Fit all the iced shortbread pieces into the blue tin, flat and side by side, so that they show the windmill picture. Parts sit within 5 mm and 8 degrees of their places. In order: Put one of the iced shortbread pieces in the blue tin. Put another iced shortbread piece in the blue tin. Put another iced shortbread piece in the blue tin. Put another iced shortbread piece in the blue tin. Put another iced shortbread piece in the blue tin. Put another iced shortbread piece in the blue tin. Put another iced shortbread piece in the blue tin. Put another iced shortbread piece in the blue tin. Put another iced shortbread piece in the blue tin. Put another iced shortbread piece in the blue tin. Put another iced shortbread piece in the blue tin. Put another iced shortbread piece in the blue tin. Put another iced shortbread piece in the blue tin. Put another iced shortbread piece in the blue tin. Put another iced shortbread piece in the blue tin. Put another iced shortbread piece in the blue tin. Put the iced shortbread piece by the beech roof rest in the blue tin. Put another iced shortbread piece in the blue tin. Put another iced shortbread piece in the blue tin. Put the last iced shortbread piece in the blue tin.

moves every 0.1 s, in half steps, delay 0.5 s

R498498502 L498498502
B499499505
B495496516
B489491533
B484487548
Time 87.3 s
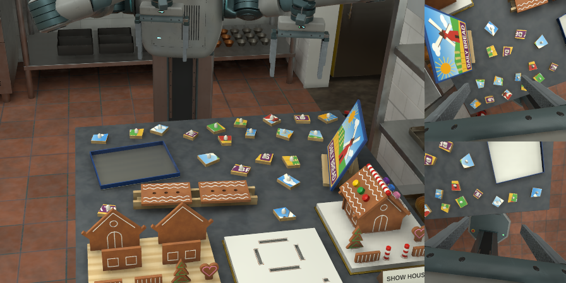C531 R464698702500600500400500505128e387652675 L565695670500600500400500504128e626641727

B480483561
B478481569
B476480574
B477480574
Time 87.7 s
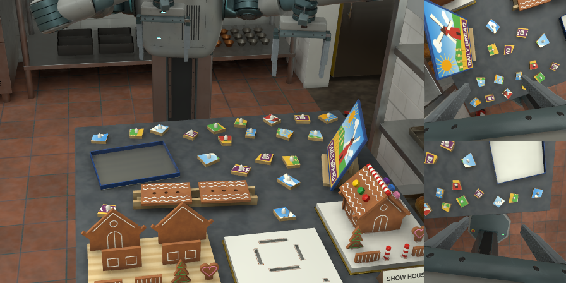C531 R466699702500600501400500502128e389652674 L567695673500600501400500501128e627641730

B478481571
B481483562
B484487550
B489491535
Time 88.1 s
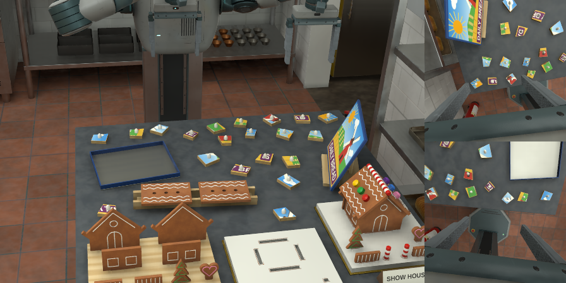C531 R475698711500600500401500484128e402652670 L580695701500600500401500484128e629641763

B494495519
hold
hold
hold
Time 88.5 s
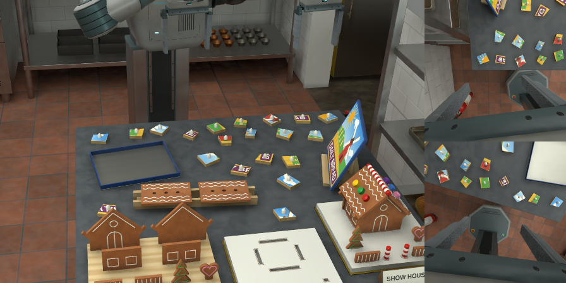C531 R483698721500600500406500466128e420652667 L588695731500600500406500465128e624641803

R496498504
hold
hold
hold
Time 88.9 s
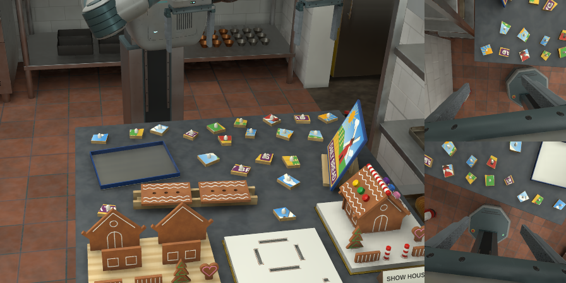C531 R485698723500600500408500461128e426652666 L589695738500600500408500461128e620641816

hold
R506518492500516500460e486486500 L504518494498506500460
R516540480500536500460e482488500 L510542486496514498460
R530572464500562500460e484508496 L520578476494524498460
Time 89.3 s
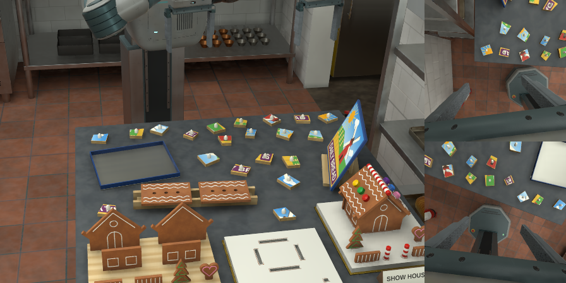C531 R485698724500600500408500461128e426652666 L589695738500600500408500461128e620641816

R542596450500582498460 L528602466492532496460
R553616440500600498460 L534624458490538498460
R557628434498608498463 L536634454488542498474
R559632433498614500500 L538640454486544498500e510556490
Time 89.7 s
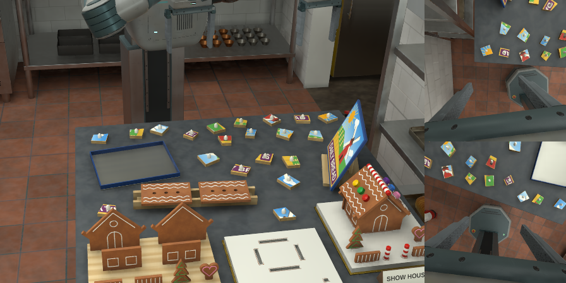C531 R485700723500600500406500465113e426651666 L589696738500600500407500462098e620641816

R559632435498614498500 L538638456486544498500e508550488
R557624438498608498500 L536630458486540498500e506544486
R550614444498596498500 L532618462488536498500
R540590454498576498500 L526594468490530500500
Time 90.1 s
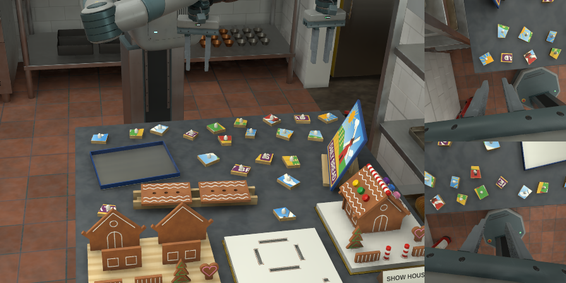C531 R493716715500600501401499512033e424655665 L594714732500600496402499480022e622648815

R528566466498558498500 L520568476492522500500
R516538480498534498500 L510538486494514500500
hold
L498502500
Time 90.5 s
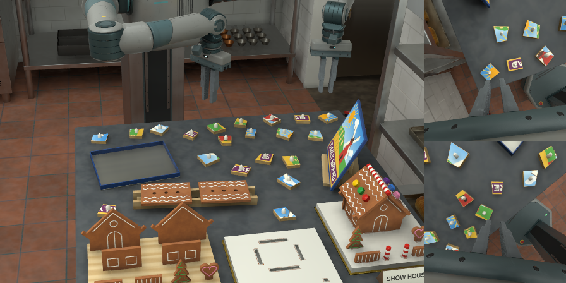C531 R501735705499600500423499564022e427668665 L600734725499599490400499502022e624657813

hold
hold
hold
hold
